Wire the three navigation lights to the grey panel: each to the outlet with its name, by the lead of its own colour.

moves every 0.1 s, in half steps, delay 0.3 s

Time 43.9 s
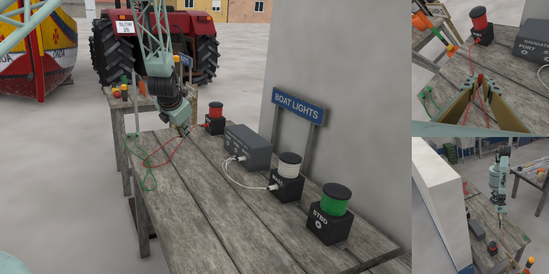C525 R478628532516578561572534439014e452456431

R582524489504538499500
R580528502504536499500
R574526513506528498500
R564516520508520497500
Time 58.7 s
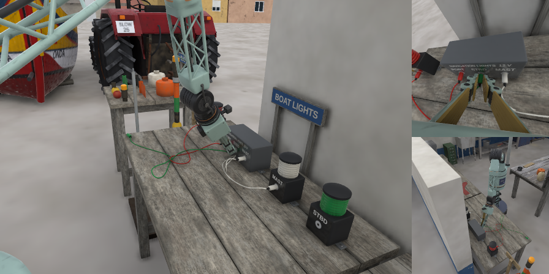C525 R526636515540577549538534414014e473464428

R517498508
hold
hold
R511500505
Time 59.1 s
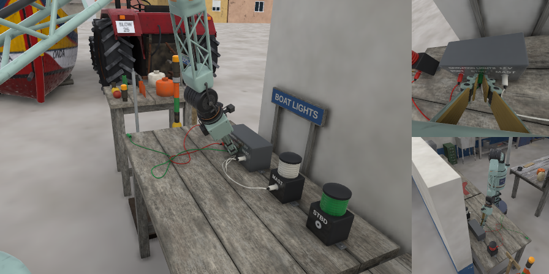C525 R527637515539578548538534414014e475464427

R504500502
R500500500
R499500498
hold
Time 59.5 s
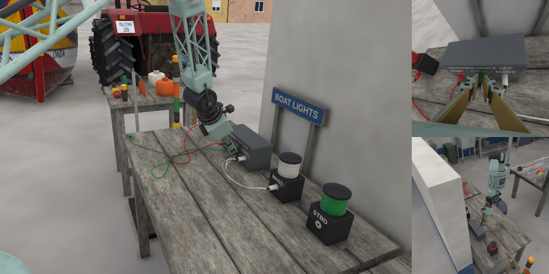C525 R527637515540578549538534414014e474464428

R501500497500500500511
hold
hold
hold
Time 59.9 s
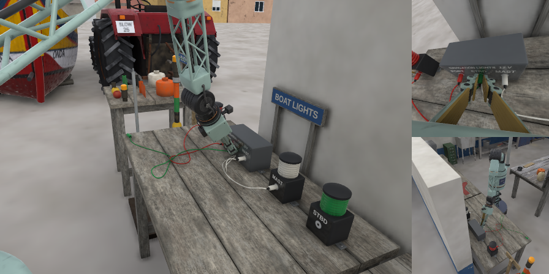C525 R527637515541577549538535414014e473464428

hold
hold
hold
hold
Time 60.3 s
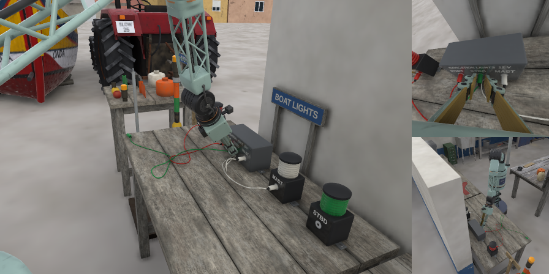C525 R527637515541577549538535414025e474464428

R497488495
R492476491
R477454487499494498500
R462442490499488498500
R442442503501476497500
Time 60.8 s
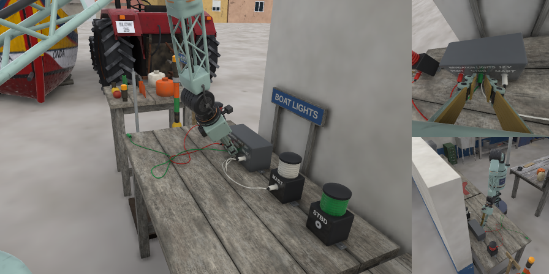C525 R527636515541577549538535414025e473464428

R427458517499468496500
R418478528498462497500
R416484532499460498500
R417492534499460498500
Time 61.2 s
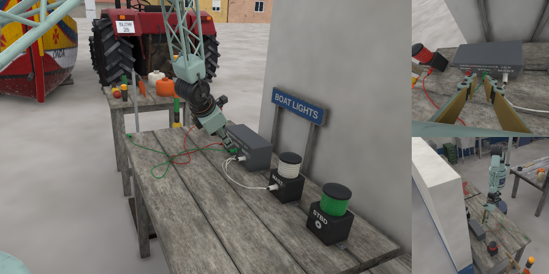C525 R519625513538576553546534418025e469453424

R418498536501458497500
R418502536502458499500
R419504533502458499500
R418504536500458500500
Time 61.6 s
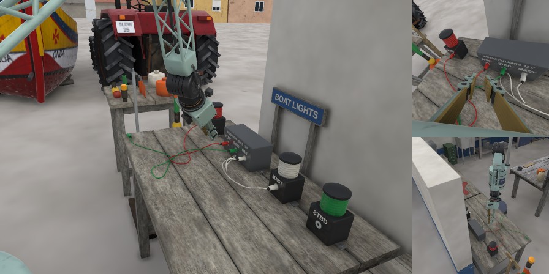C525 R500621520524575561570531435025e463450424

R416506537500458500500
R420508535502458499500
R420510535501458497500
R420508535501458497500
